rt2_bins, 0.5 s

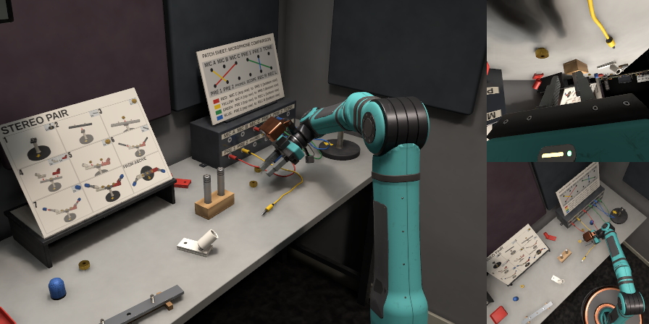R 273 -632 81, 76 28 -58, -35 94 -1, 32. Base. Camera 497 719 790, -10 -89 -45, -99 11 0

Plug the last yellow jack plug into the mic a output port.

0 123 183 120 125 133 208 180 128 128 128
